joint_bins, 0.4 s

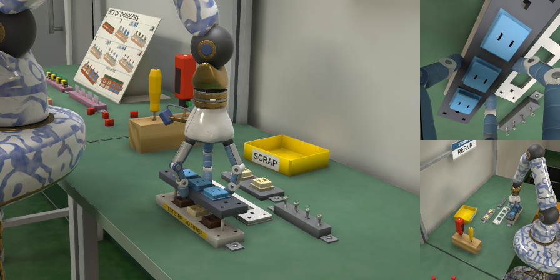R joints 62 32 -5 123 6 25 -46, 212 -343 64, 0 1 -100, 91 -42 -1, 67, tips 0 -46 147, 33 20 146, -33 21 146. Torso joints 589. Base. Camera -674 -937 467, 80 53 -28, 56 -83 3

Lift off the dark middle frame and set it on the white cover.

101 135 127 110 129 140 154 93 128 128 128 129 128 128 128 128 128 128 128 128 128
